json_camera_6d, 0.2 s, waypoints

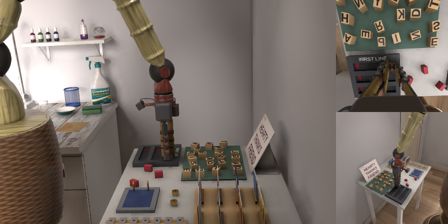R -2 134 1419, 6 96 27, -9 27 -96, 20. Base. Camera 550, -6 -96 -27
{"arm": {"position": [-0.002, 0.134, 1.419], "rotation": [0.994, -0.037, -0.106, -0.092, 0.272, -0.958], "gripper": 0.020}, "base": [0.000, 0.000, 0.000]}

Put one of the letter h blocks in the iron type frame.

{"arm": {"position": [-0.002, 0.135, 1.418], "rotation": [0.994, -0.037, -0.106, -0.092, 0.271, -0.958], "gripper": 0.024}, "base": [0.000, 0.000, 0.000]}
